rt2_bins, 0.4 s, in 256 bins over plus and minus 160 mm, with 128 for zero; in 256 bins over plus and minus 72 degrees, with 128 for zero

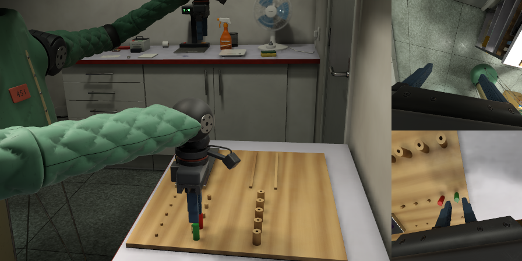R 677 -290 77, 0 0 -100, -1 -100 0, 26. L 538 692 319, 0 0 -100, 0 -100 0, 110. Base. Camera 842 -1094 555, -18 92 -34, 98 18 -4

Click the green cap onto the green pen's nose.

0 128 128 125 128 128 128 196 128 128 128 128 128 128 0 128 128 128
